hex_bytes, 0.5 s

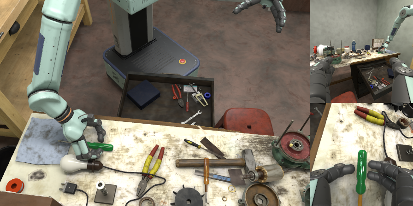R -206 864 398, 48 85 -20, -15 -15 -98, 31, tips 0 -28 158, 15 26 160, -15 26 159. L 412 662 866, -48 7 -87, -88 -5 48, 152, tips 0 92 177, 15 -91 178, -15 -91 178. Camera 1533, -1 83 56, 100 1 0

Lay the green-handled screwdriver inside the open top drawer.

7FF8007FF800800800E3280084E80380078B7FA8007B17FB800800801800800800000800800800800800800800800800
